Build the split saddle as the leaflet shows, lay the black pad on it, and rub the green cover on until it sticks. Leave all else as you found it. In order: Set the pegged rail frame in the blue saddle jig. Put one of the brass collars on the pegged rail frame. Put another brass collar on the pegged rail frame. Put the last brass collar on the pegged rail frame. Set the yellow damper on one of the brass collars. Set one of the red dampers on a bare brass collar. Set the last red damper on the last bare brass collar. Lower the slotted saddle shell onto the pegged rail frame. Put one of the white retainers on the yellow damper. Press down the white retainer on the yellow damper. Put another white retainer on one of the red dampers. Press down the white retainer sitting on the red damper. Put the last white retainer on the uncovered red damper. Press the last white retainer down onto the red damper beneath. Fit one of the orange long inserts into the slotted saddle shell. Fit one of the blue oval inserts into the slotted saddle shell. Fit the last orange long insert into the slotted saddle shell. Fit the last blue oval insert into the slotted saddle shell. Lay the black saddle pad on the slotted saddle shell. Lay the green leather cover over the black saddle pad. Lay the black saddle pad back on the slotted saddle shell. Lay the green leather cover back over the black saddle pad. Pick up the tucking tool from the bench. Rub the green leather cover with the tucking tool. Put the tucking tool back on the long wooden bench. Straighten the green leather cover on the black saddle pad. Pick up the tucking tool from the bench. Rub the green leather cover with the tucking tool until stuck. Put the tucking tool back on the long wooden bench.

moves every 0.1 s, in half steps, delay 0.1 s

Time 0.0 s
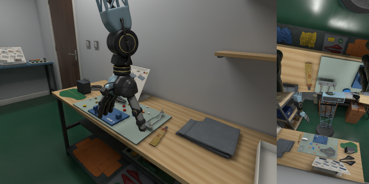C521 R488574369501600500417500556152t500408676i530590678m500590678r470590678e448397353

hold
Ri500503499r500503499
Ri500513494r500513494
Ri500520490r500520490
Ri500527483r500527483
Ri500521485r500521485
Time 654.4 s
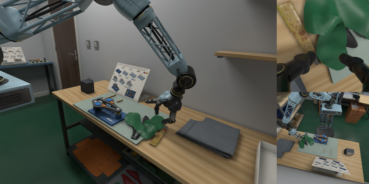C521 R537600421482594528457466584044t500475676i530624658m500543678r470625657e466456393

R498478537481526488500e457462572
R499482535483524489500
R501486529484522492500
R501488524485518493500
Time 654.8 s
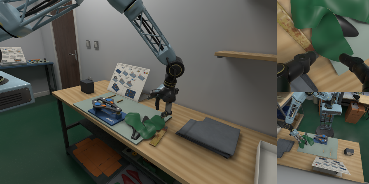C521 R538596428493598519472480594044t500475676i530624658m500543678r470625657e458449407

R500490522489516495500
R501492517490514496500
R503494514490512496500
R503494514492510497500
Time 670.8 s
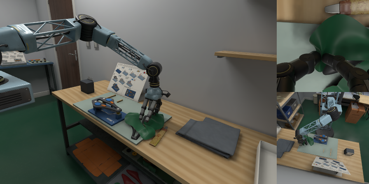C521 R532611450510600497435504424000t500484676i530624658m500507676r470603673e424490474

Rr500495502
Rr500498501
hold
Rr500497501
R500500500r500497501
Rr500501499
Rr500502498
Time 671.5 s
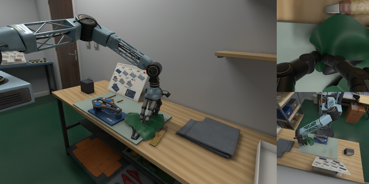C521 R532611450510600497435504424000t500484676i530624658m500507676r470596676e424490474

Rr500493503
Rr500488505
Rr500487505
Rr500491503
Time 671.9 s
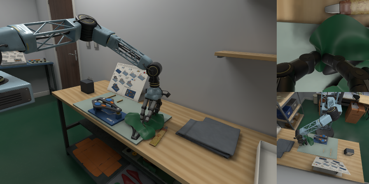C521 R532611450510600497435504424000t500484676i530624658m500507676r470590679e424490474

Rr500493502
Rr500494501
Rr500495501
Rr500495501
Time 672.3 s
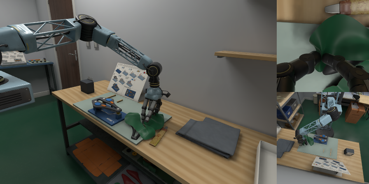C521 R532611450510600497435504424000t500484676i530624658m500507676r470580681e424490474

Rr500495501
Rr500495500
Rr500496500
Rr500501498
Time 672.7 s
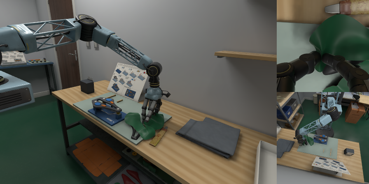C521 R532611450510600497435504424000t500484676i530624658m500507676r470573682e424490474

Rr500495500
Rr500491501
Rr500489501
Rr500491500
Rr500493500
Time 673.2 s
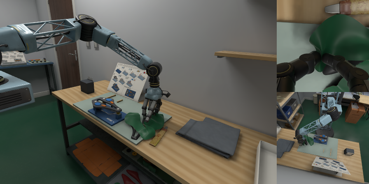C521 R532611450510600497435504424000t500484676i530624658m500507676r470563682e424490474

Rr500494499
Rr500494499
Rr500495499
Rr500495499
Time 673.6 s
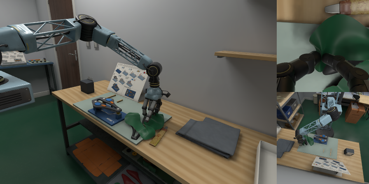C521 R532611450510600497435504424000t500484676i530624658m500507676r470555681e424490474

Rr500495499
Rr500495499
Rr500495498
Rr500496498
R501500503502500494500
